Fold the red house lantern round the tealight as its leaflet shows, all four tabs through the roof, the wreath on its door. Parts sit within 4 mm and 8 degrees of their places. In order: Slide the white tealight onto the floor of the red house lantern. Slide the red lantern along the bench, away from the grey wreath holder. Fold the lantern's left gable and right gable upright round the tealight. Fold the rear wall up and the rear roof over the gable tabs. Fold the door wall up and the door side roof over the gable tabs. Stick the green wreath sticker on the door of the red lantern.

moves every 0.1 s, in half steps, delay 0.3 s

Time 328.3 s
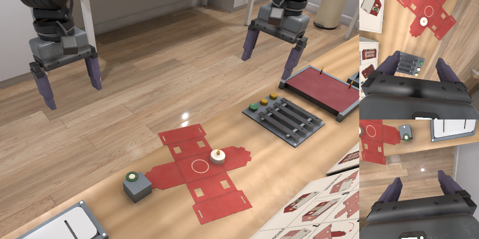C542 R442599378509599491426500433094e378486398 L547592402490599495425496566094e583500469

hold
R500494500 L500494500
R500482500e500482500 L500482500e500482500
R500466500e500466500 L500466500e500466500
R501454498e500454500 L501454498e500456500
R500452500e500450500 L500452500e500454500
R500452500e500450500 L500452500e500454500
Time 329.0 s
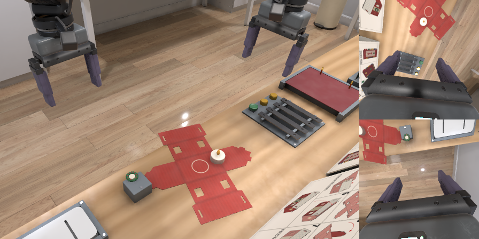C542 R443596379509599491426500433094e378484398 L547589402490599495425496566094e583498469

R500456500e500456500 L500456500e500456500
R500464500e498464499 L500464500e500460500
R500476500e498478499 L500476500e498470499
hold
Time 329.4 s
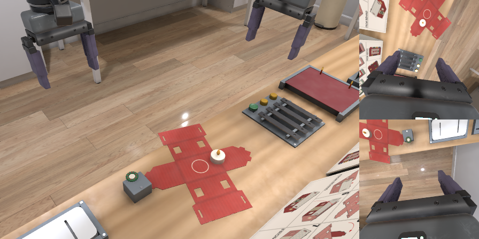C542 R443585378509599491426500433094e378473398 L547578402490599495425496566094e583488469

hold
R499500502
hold
hold
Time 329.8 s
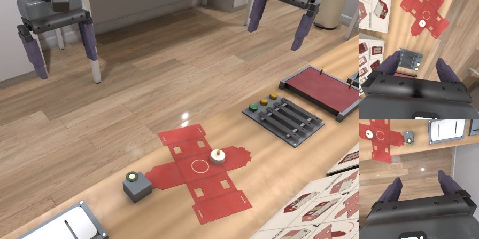C542 R443581378509599491426500433094e378468398 L547574402490599495425496566094e582482469

B501499500
B505492500
B511480500
B518469500
B524460499
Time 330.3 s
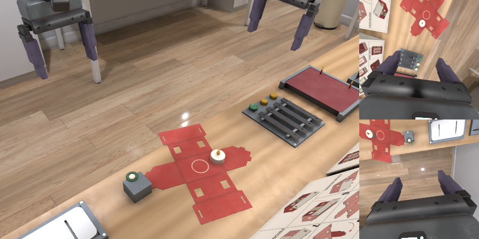C542 R442581378509599491426500433094e378468398 L547574402490599495425496566094e582482469

B529453499
B531449500
B530449500
B528453499
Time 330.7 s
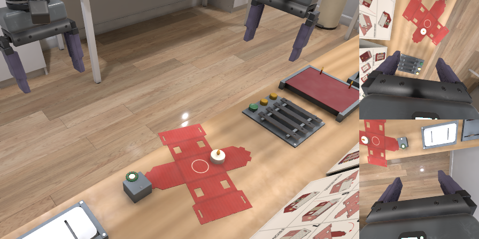C542 R438581365509599491426500433094e373468385 L542574388490599495425496566094e578482455

B525458499
B520466500
B514477500
B507489500
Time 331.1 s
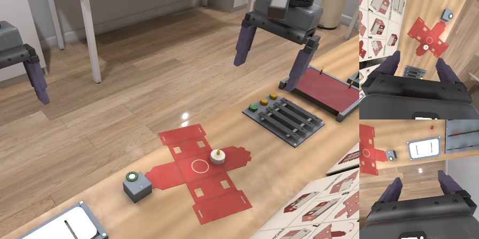C542 R428580340509599491426500433094e364468360 L533573363489599495425496566094e569482430

hold
hold
hold
hold
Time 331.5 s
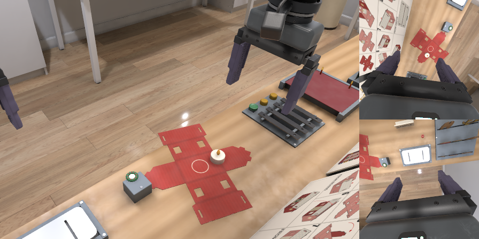C542 R424580327509599491426500433094e360468348 L529573350490599495425496566094e564482418

hold
R502502501500500500464 L499500502500498500470
R514506509499496497500 L499504510499490502500
R533514520496492492500 L498510525497478501500
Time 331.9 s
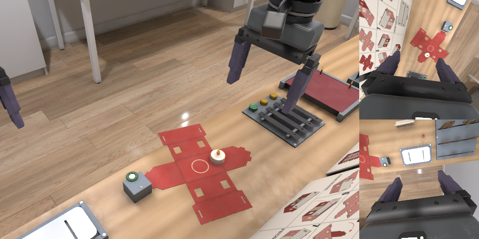C542 R424581328509599491426500433094e360468348 L529573351490599495425496566094e565482418

R563528539493486485500 L498520548497458503500
R590540552491482482500 L498528567495440507500
R600546560490478480500 L497532575492424510500
R602546561489476477500 L495532575491412514500
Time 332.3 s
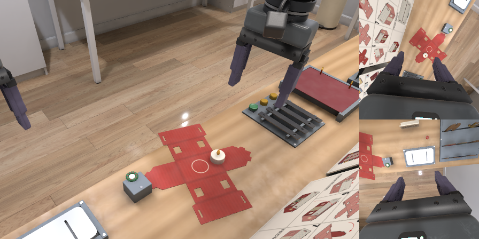C542 R430583331513599489429502430071e359471348 L528575355490599492417496556068e568483420

R598544559487476476500 L494532574492408518500
R602546559487476476500 L495532575491406520500
R601546558489476477500 L496532573492406523500
R598546559490478475500 L496532573491406526500e525550587
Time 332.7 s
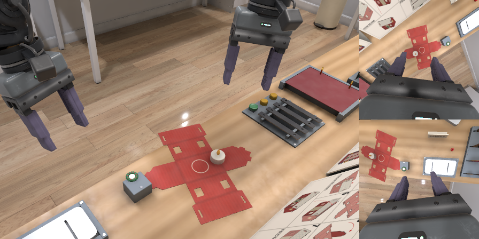C542 R452593344531594485443506418058e359497350 L528582371489597480401489499064e581494436

R598548559488478475500 L496534573490408528500e521546592
R598550559487476476500 L496534573490410530500
R596550559487476476500 L497534571487410531500
R594550554487476476500 L497534571486412533500
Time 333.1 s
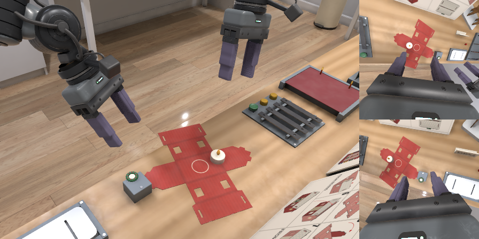C542 R474603357550585485460508409058e363522360 L527589388492594466430470435064e588506455

R584550550489478477500 L496532566488420534500
R578544544492482480500 L497528556487430531500e490522609
R571546539493486485500 L497528552487434531500e478522607
R567550538493488489500 L500528555486434533500e466528605
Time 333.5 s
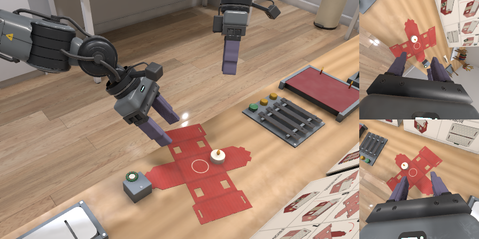C542 R496615370566574489478504402058e373542372 L526597404497588453495453412064e590517480

R563552537494492492500 L500528555484436533500
R558552528498494493500 L501532558481430536500
R547552523 L501538564477422543500
R531542515e546514503 L500544568475420547500
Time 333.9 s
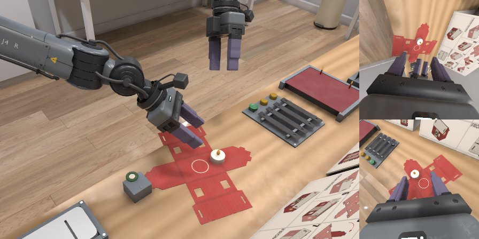C542 R512626379575566492489501401058e386553379 L525603416502584445551452429064e585523503

R516528508498500499500e530504491 L501546566473422548500
R505514498 L497548558475432542500
L497552558479446535500
R500502500 L498550548485462526500
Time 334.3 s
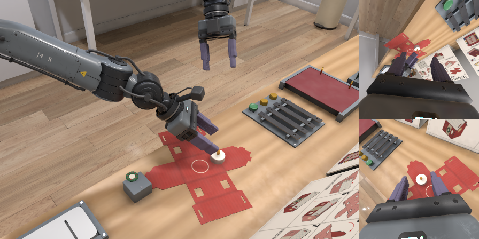C542 R522636384577564494491500400058e398559383 L526612431511576436594471481064e576529518

L500544532489474519500
L499534515494484511500e487518495
L498524506496492505500
L500512500
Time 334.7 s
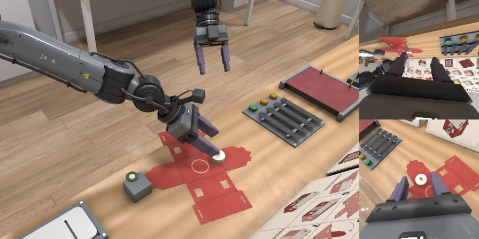C542 R522637384577564493491500400058e400559382 L525623443517570431598496520064e568534524

hold
hold
hold
R503506499
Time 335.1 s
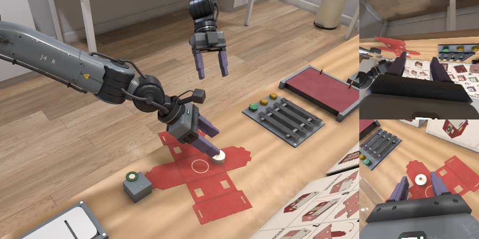C542 R522637384577564493491500400058e400559382 L525627444518569430597500526064e565537523

R507512498
R516524497
R522534497e539506497
R520532498e537502490
R511528498e527502495
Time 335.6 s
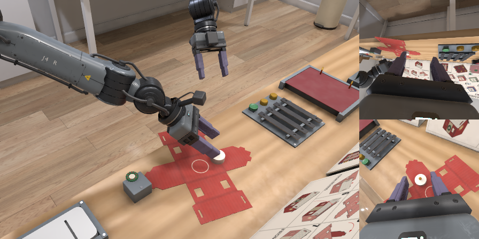C542 R523638383577564493491500400058e401559382 L525627444518569430597500526064e565537523

R504520499
R502512501
hold
hold
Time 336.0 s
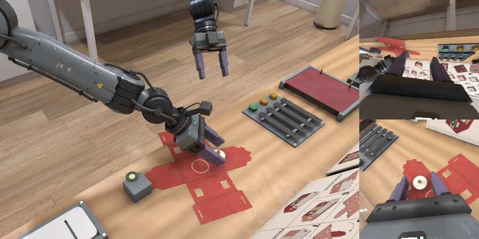C542 R527645383577564493491500400058e409560381 L525627444518569430597500526064e565537523

R498500499500500500472
hold
R500500500
hold
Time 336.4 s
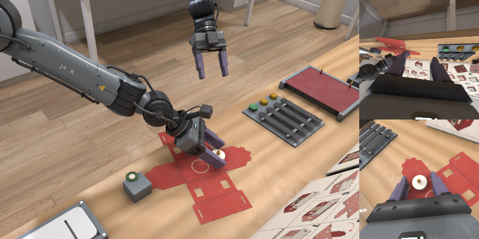C542 R527647383577564493491500400058e410561382 L525627444518569430597500526064e565537523

hold
hold
hold
hold
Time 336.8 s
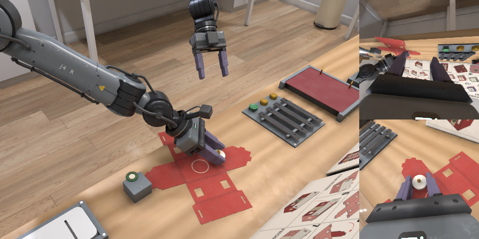C542 R527647383577564493491500400036e410561382 L525627444518569430597500526064e565537523

R499496496500522500490
R497490490500546500500
R489484488500562500500
R477480480500574500500e520516577
R464486475500580500500e536512578
R456494474500580500500
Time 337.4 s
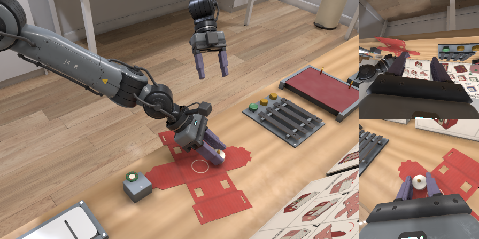C542 R526645381573564476469500405036e410562388 L525627444518569430597500526064e565537523

R457504479499578502500
R463508485499572502500
R477508492497548501500
R488506498499524502500
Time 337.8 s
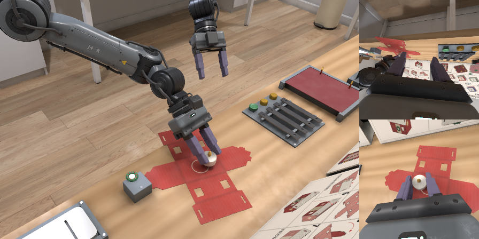C542 R518643376548564440422501438036e416565405 L525627444518569430597500526064e565537523

R492504497
hold
hold
hold
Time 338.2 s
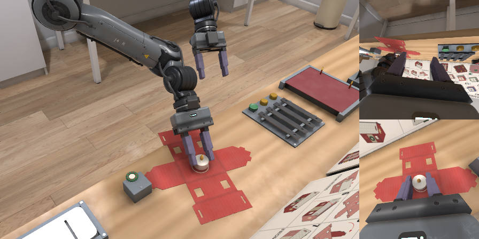C542 R514645374527564429407500464036e430564417 L525627444518569430597500526064e565537523

hold
hold
R502498501
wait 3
R499506502498502499500
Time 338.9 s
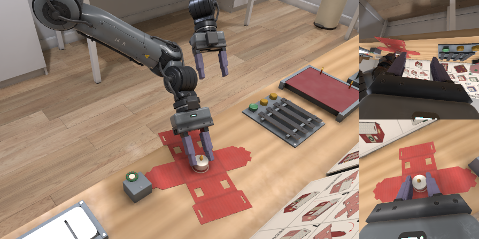C542 R514645374527564429407500464036e431564417 L525627444518569430597500526064e565537523

R499510502
R499506502
R498504499
R500504500
R500504500500500500525
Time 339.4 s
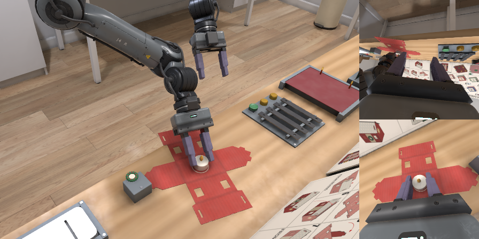C542 R514646375527564428406500465036e432564417 L525627444518569430597500526064e565537523

R500502500
hold
hold
hold
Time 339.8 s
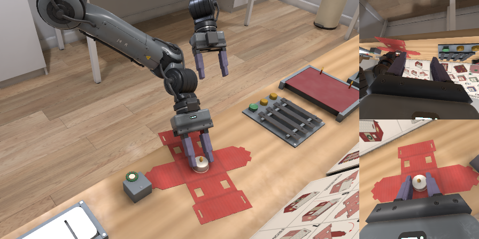C542 R514647375527564428406500465036e433564418 L525627444518569430597500526064e565537523

hold
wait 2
R508498475506500502500
R519496452511500504500
R523492440513500505500
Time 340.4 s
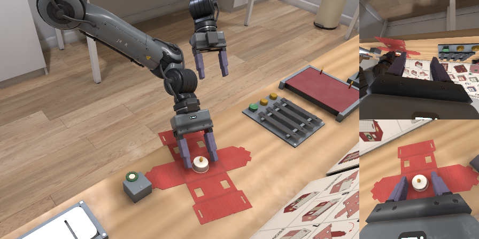C542 R514647375527564428406500465061e433564418 L525627444518569430597500526064e565537523

R520494448513500505500
R515504457515500505500
R512512466515500505500
R507512481509500503500
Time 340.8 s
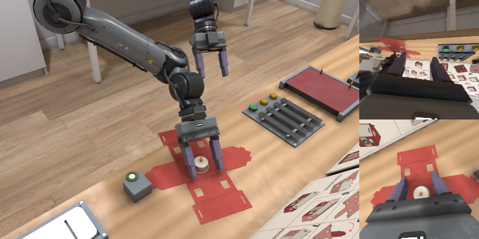C542 R517646366525569432406500465061e433564412 L525627444518569430597500526064e565537523

R501508496504500501500
R499506502
R500504500
hold
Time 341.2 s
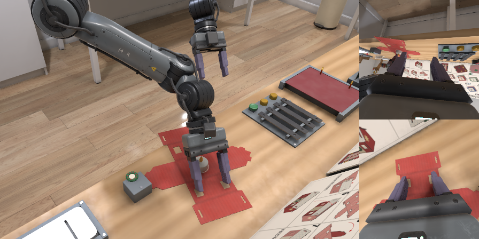C542 R520648358523576439406500466061e435564407 L525627444518569430597500526064e565537523

R500502500
R499504502
hold
hold
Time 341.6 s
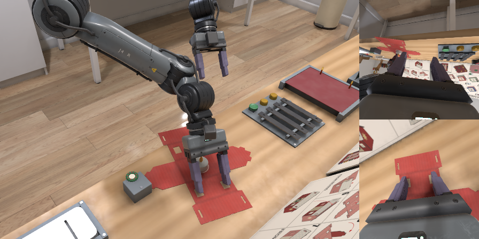C542 R520649358522576439406500466061e435564407 L525627444518569430597500526064e565537523

R499504502502500501484
hold
hold
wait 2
R498504499500498500500
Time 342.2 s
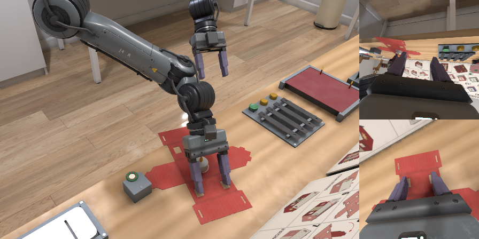C542 R520649358522577440406500466059e435564407 L525627444518569430597500526064e565537523

hold
R498504499500500500491
hold
hold
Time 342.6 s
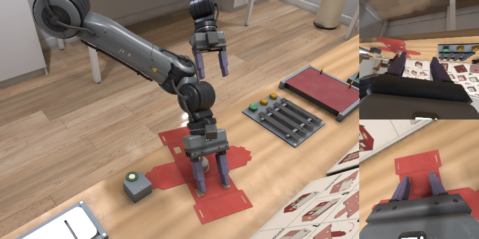C542 R520649359522577440406500465051e435564407 L525627444518569430597500526064e565537523

R501502504500498500500 L498512499496504499500
R504500508502496501500 L496526501492508499500
R507500515504494501500 L491548501489514501500
R511500523504492501500 L487568500485518499500
R513502530506488502500 L482576496484518499500
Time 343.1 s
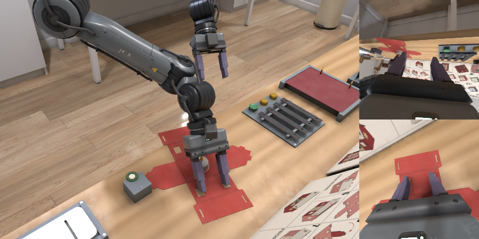C542 R520649359523577440407500464051e435564407 L525629444517568428597500524064e565537523

R515502537508482503500 L477576494484518499500e457548466
R516500539507478505500 L472574488484518499500e448550461
R515502541505478504500e486502487 L468570483484518499500e435552461
R514502539506480502500e487502483 L459564477486518497500e425550459
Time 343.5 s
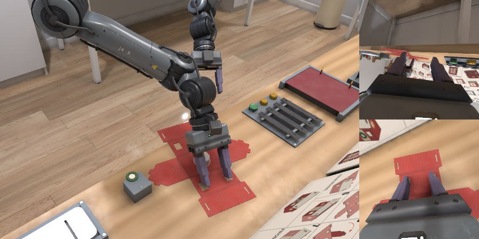C542 R523649365526579445410500457051e434564408 L522644443508559419599501511064e559544519

R512502538507482505500e488502485 L454556469488516498500e420546457
R512502534507484505500e494500485 L457540470492510499500e430534463
R510502527505488504500e498500489 L464524475e450522472
R508502520503492503500 L477512481
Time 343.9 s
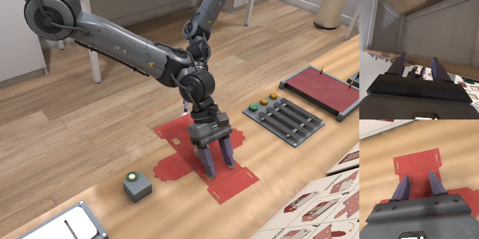C542 R526649374532582453418500443051e431564406 L513659439496548412600501496064e545556510

R505500510503494503500 L487508489501500498500
L495504496
R500500500
hold
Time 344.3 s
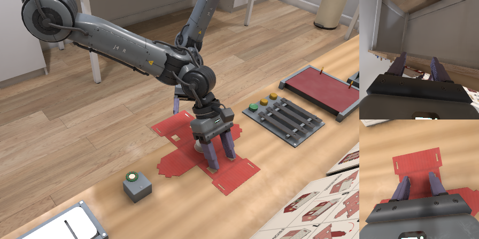C542 R528649379534585459423500436051e431564404 L506664433494545411600500493064e533561504

hold
R500500500
R500500500500500500510 L499498502
L502496505
L509490511
L516478520502504494500
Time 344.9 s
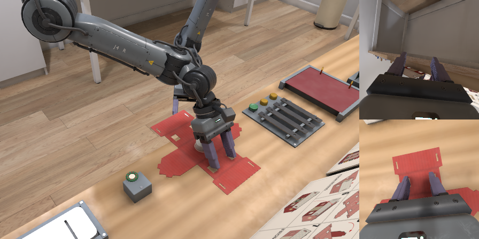C542 R528649379534585459423500436051e430564403 L506664433494545411600500493064e532562503

L522468527505508487500
L526462524510516472500
R500498500 L524460517515528457500
R501490498 L525460508518540441500
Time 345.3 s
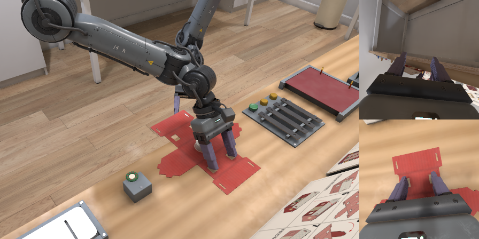C542 R528649379534585459423500436061e430564403 L508661436494546412600498492064e537560506

R499476497e488500481 L525462502522550429500e589450480
R488462492e472500465 L524462498525558428500e586448471
R478452484501496503500e461500461 L524462491526564431506e572446487
R467456484506486508500e449496453 L523464489527570435500e563446490
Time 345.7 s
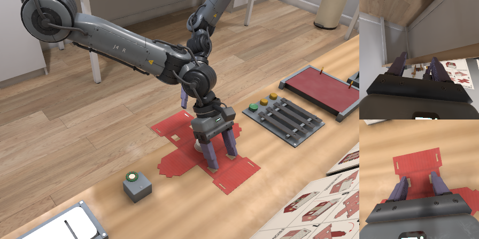C542 R528648379534585459423500436061e430564403 L513653440494558419590468471064e556550508

R457466485508478513500e440492452 L522466484528574438500e552450490
R448476480511472518500e437490461 L525468477526578443500e547454480
R441486486512468521509e438494483 L525470477526580448500e548454459
R438494489512468521500e445496506 L528474474526582454500
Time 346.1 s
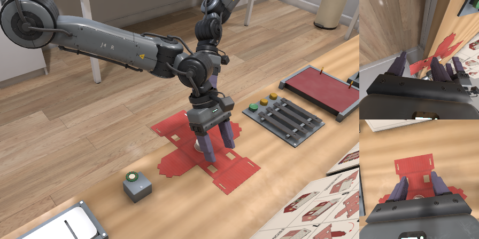C542 R524639377533587463427499432061e421564394 L519644439494576435539442428064e573539504

R434502494514468522500e456498517 L528478469529586459500
R433510498514466522500e467498522 L529484466529590464500
R434516501514466522500e479500524 L529494464529590470500
R436524508514468520500e492502525 L531504466529590476500
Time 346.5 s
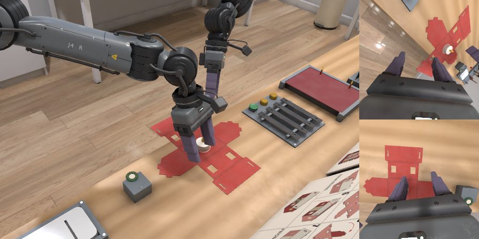C542 R511635374527594477445495417063e408563390 L524637434495590456466457416070e583528496

R439530511514468522500e503504516 L531514466529590483500
R449536512512470521500 L526528469527580488500
R463538510511472518500 L522536474522564493500
R475538510510478514500e526502486 L515540482516544497500
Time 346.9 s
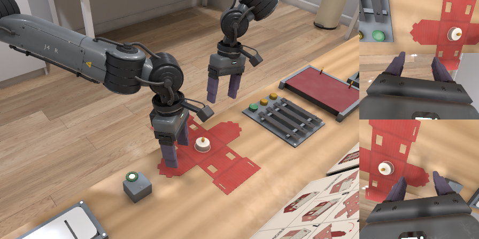C542 R496638374516598492468497405070e403562394 L531635426496598480411487456070e587521474

R487532506507486509500e520500477 L510540489509524499500
R491520501502494505500 L505534491504510499500
R499514504 L501528498
R499510502 L500520500
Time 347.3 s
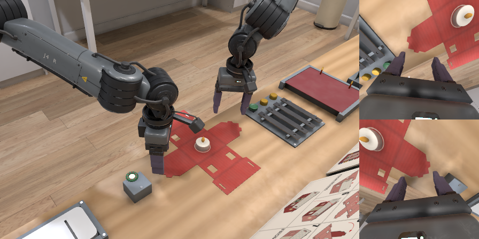C542 R487646377503600502489502401070e407563393 L536643421497600498400497503070e582521456

R501504498 L503512499e497512509
R500504500 L501508498e499514516
R501504503 L500506500e497512514
R502504501 L500504500
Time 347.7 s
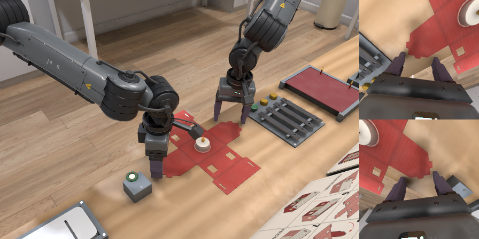C542 R486650377500600503492503400070e408563391 L537649420497600501400497508070e579524453

R501504498 L500504500
L500504500
hold
L500504500
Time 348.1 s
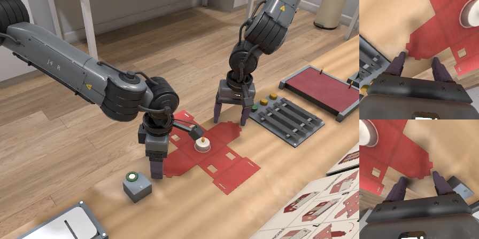C542 R487651377500600503492503400070e408563391 L537650420497600500400497508070e578527455

hold
hold
R505502504 L493502495
R510502508502498501500 L487502494
R513502511 L486502491
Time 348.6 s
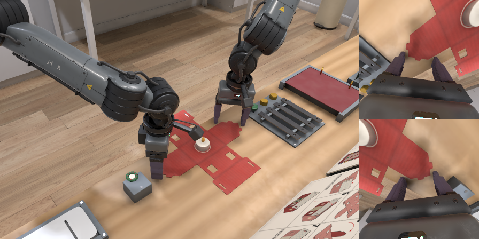C542 R487651377500600503492503400069e408563390 L537651420497600500400497508070e578527455

R513502511 L490502492
R506502506 L492500493
hold
R501500503 L493498495
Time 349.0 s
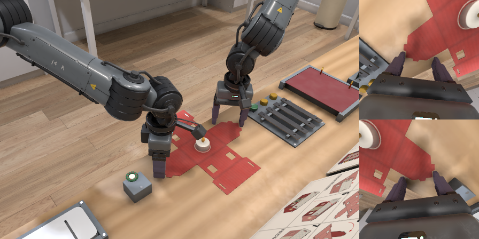C542 R488651378500600503492503400070e409563391 L536651419498600501400498507070e577527454

R501498503 L493496495
R501494503 L495494496
R503492503 L499492497
R498496499 L504496501
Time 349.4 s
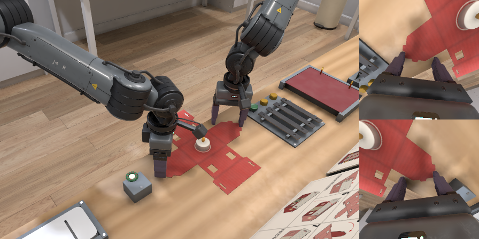C542 R488651378500600503492503400070e410563391 L535651419498600501400498507070e577528454

R492500493 L507500505
R490506492 L506504506
R496508499 L501508503
R506506506 L493506495
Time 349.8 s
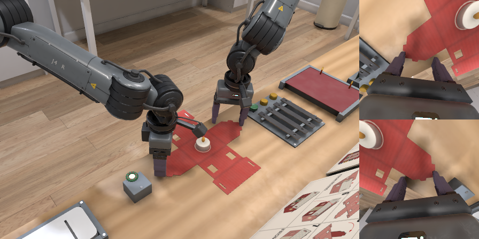C542 R488650378500600503493503400070e410563391 L536650419497600500400497507070e577527454

R513502511 L489500490
R513500511 L492498493
R508498507 L497496497
R506492506501498498500 L495490496
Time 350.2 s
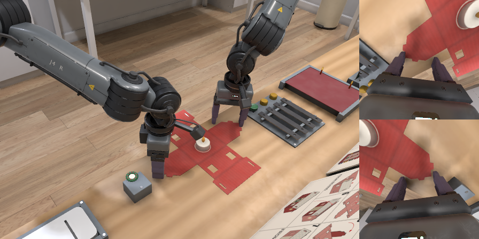C542 R487651378500600503492503400070e409563390 L535651419497600500400497508070e577527455

R505484504 L494484494
R506478506 L494478492
R506476506e500506523 L494474492
R506482506 L494482494
